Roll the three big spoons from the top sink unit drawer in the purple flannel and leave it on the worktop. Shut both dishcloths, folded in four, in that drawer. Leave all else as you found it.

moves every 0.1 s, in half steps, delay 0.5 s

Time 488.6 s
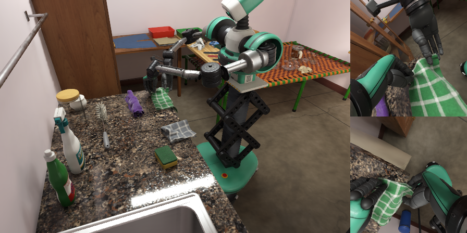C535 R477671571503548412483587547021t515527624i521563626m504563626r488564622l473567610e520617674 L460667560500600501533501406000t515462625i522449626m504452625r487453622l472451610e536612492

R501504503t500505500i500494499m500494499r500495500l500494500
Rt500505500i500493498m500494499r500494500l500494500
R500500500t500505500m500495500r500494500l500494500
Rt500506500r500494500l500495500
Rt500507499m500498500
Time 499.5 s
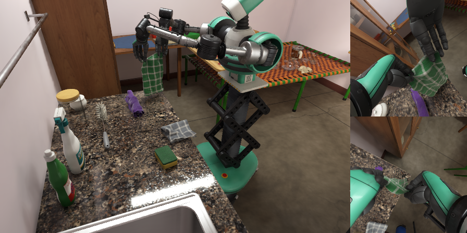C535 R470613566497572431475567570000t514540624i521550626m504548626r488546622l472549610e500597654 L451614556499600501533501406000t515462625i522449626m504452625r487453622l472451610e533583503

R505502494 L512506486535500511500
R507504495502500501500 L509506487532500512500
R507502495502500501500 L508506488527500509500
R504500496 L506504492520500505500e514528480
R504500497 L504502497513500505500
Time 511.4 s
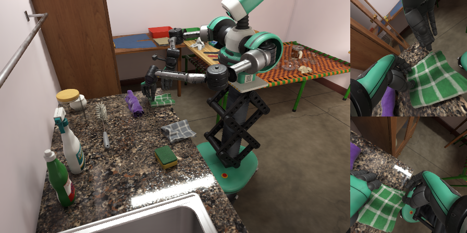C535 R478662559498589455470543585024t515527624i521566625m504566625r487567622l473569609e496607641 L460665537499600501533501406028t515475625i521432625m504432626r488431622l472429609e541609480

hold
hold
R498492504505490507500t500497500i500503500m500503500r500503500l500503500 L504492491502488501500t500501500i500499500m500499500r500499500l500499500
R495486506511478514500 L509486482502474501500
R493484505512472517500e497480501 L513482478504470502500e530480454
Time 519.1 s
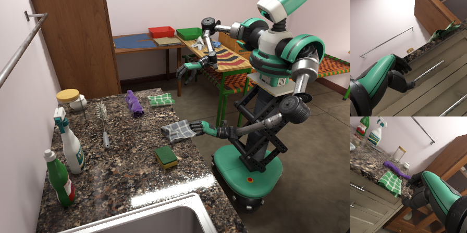C535 R505649556449585484419447474035t515522624i521572626m504572626r487573622l472575609e552595652 L513693486412548507547588496032t514477625i521430625m504430625r487429622l472428609e619634450

hold
hold
L499500497
hold
hold
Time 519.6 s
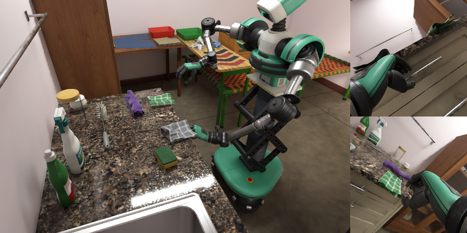C535 R505649556449585484419447474035t515522624i521572626m504572626r487573622l472575609e552595652 L504697487411545509545589495032t514477625i521430625m504430625r487429622l472428609e612638458

hold
L498500499
L494502499
L490502502
L487502503
L488502501
L491502500
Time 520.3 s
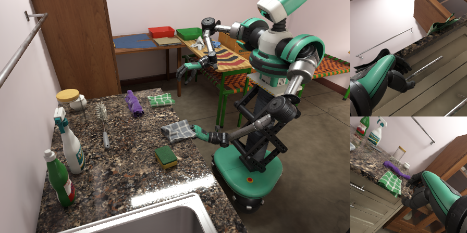C535 R505649556449585484419447474035t515522624i521572626m504572626r487573622l472575609e552595652 L504697486411546509545589495032t514477625i521430625m504430625r487429622l472428609e612638458

L491504500
L490502502
hold
hold
hold
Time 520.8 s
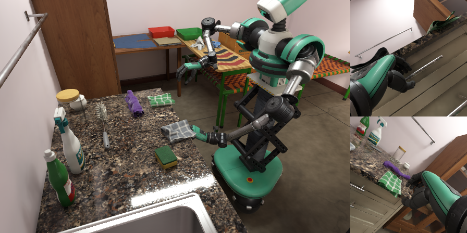C535 R505649556449585484419447474035t515522624i521572626m504572626r487573622l472575609e552595652 L502698486411546509545589495032t514477625i521430625m504430625r487429622l472428609e610639460

Lt501494500i500505500m500504500r500506500l500505500
hold
Li500505500m500504500r500506500l500505500
Lt500495500i500505500m500504500r500506500l500505500
Lt500496500i500505500m500504500r500506500l500505500
Lt500496500i500505500m500504500r500506500l500505500
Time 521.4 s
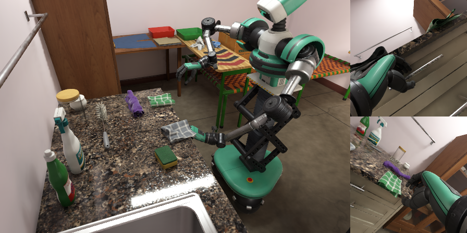C535 R505649556449585484419447474035t515522624i521572626m504572626r487573622l472575609e552595652 L500699486411546509545589495032t514477625i521430625m504430625r487429622l472428609e609640461

Lt500495500i500505500m500505500r500506500l500505500
Lt500495500i500505500m500504500r500506500l500505500
L500500500t499500500i500506500m500505500r500506500l500505500
Li500502499m500505500r500505499l500505500
Lt500501499i500501499m500505500l500505500
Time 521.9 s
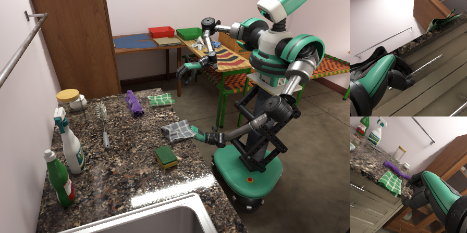C535 R505649556449585484419447474035t515522624i521572626m504572626r487573622l472575609e552595652 L500699486411546509545589495017t515469625i521437626m504436625r487439622l472435609e609640461

Lm500505500l501504500
Lm500505500r500501500
Lt500494498i500503499m500500499
Lt501483495i499508497m500501498
Lt502481494i499510497m500501498
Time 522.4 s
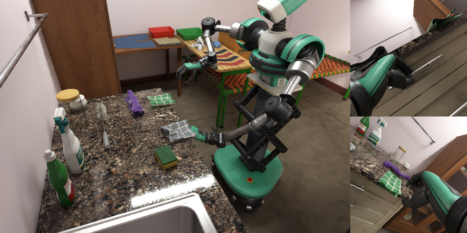C535 R505649556449585484419447474035t515522624i521572626m504572626r487573622l472575609e552595652 L500699486411545509545589495009t515467625i521443626m504443625r487447622l472443609e609640461

Li499510496
Lt502482494i499512496m500503499
Lt502479491i499514494m500504498
L502496501t503475489i499516493
hold
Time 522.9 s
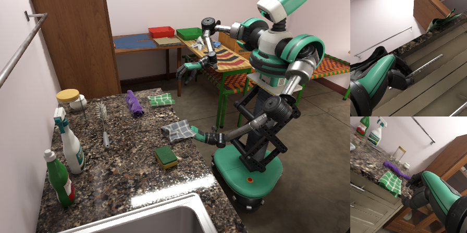C535 R505649556449585484419447474035t515522624i521572626m504572626r487573622l472575609e552595652 L500699486411546509545589495005t515465624i521442625m504447624r487449621l473447609e609640461

Lt503472487i499518492m501505498r500501500l500501500
Lt503469485i500520491m501506497
Lt504466482i500522490m501507497
hold
Ll500501500
L507492504
L510492507t501468483
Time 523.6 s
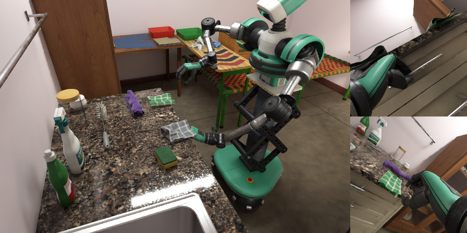C535 R505649556450585484419447474035t515522624i521572626m504572626r487573622l472575609e552595652 L500699486411546509545589495000t515462623i518444625m504449623r487450621l473447609e609640462

L515492510
L521492511
L527492513
L534492517t503467482i498521491l499502499
L541492521
